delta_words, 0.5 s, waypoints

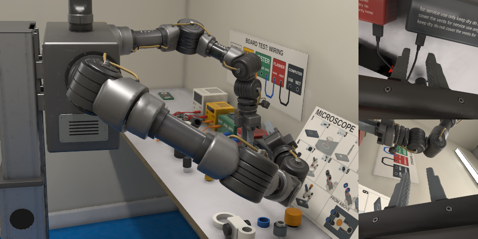R 290 488 1431, -13 -27 95, -58 -76 -29, 29. L 263 637 1690, 7 100 2, 36 -1 -93, 29. Base. Camera 716, 1 31 95, 100 -3 0

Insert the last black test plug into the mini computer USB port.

R left 1 up 1 L left 6 up 109 near 5 tipnear 8 cw 4 tipright 7 B500500500
